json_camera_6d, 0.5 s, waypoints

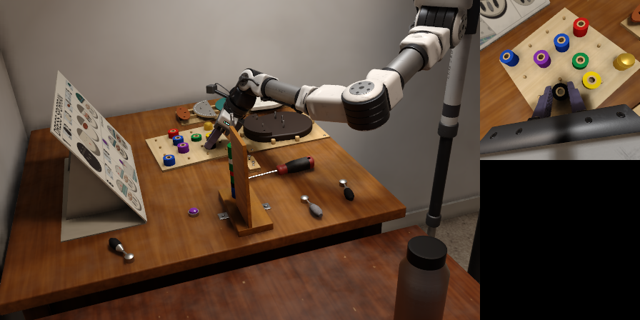R -86 -53 1443, -55 69 48, 14 -49 86, 29. Base. Camera 659, -7 -88 -48
{"arm": {"position": [-0.086, -0.053, 1.443], "rotation": [-0.826, -0.538, -0.169, 0.139, -0.485, 0.863], "gripper": 0.029}, "base": [0.000, 0.000, 0.000]}

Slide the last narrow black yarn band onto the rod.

{"arm": {"position": [-0.081, -0.100, 1.383], "rotation": [-0.829, -0.534, -0.169, 0.140, -0.489, 0.861], "gripper": 0.026}, "base": [0.000, 0.000, 0.000]}
